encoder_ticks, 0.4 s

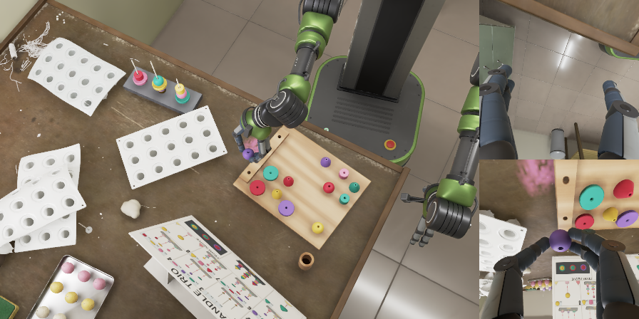R joints 2 10 88 -44 -92 -68, 578 -330 109, 34 -12 -93, 35 94 0, 24, tips 0 -21 145, 12 21 147, -12 21 147. L joints -5 46 30 4 -116 6, 627 163 94, 0 0 -100, -100 0 0, 126, tips 0 75 145, 12 -74 147, -12 -74 147. Torso joints 691. Camera 1074 -136 1357, -35 -16 -92, -28 96 -6
2070,2157,3054,1547,999,1274,24,0,-21,145,12,21,147,-12,21,147,1988,2568,2394,2092,731,2115,126,0,75,145,12,-74,147,-12,-74,147,691

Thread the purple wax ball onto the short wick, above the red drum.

2237,2141,3120,1567,1036,1165,9,0,-14,143,12,17,146,-12,14,145,1987,2568,2392,2092,731,2115,126,0,75,145,12,-74,147,-12,-74,147,691
